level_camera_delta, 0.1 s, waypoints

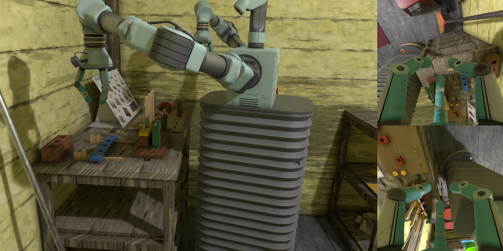R 66 133 1560, 0 100 0, 70 0 -71, 39, tips 0 -27 147, 24 14 146, -24 14 147. L -268 194 914, 0 100 0, -98 0 -21, 34, tips 0 25 146, 22 -13 146, -22 -13 147. Base. Camera 1253, 1 29 96, 100 -3 0

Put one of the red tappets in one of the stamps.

R499500499499500500499t500500500i500500500m500500500 L499501499499500501499t500499500i500500500m500500500 B502493535
